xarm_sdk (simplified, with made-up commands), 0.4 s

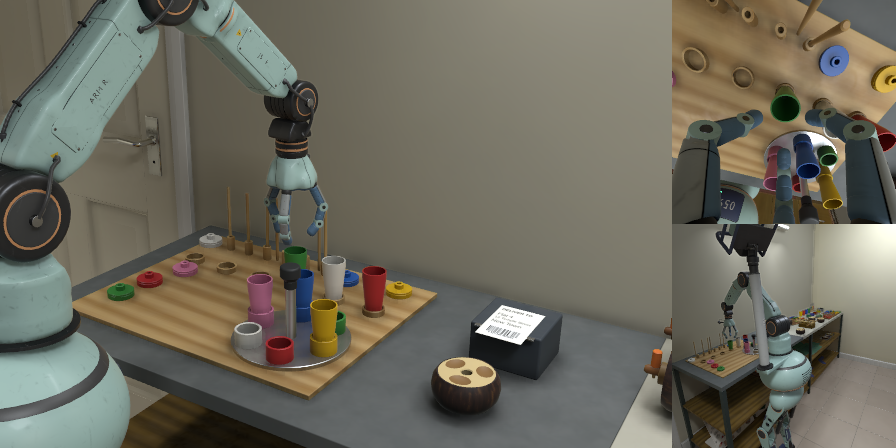R 532 -67 140, 0 0 -100, -15 -99 0, 56, tips 0 -36 146, 31 18 147, -32 18 147. Base. Camera -617 -914 683, 79 51 -35, 55 -84 1
arm.set_servo_cartesian([531.9, -67.2, 139.7, -179.8, -0.1, -8.9])
arm.set_gripper_position(334)
arm.move_thumb(0.0, -35.6, 146.4)
arm.move_index(31.1, 17.8, 146.6)
arm.move_middle(-31.6, 18.1, 146.6)
base.move(0.0, 0.0, 0.0)

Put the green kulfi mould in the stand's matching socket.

arm.set_servo_cartesian([543.0, -65.5, 127.6, -179.7, -0.5, -5.8])
arm.set_gripper_position(338)
arm.move_thumb(0.0, -35.7, 146.4)
arm.move_index(31.0, 18.5, 146.5)
arm.move_middle(-31.6, 18.3, 146.6)
base.move(0.1, 0.0, 0.0)
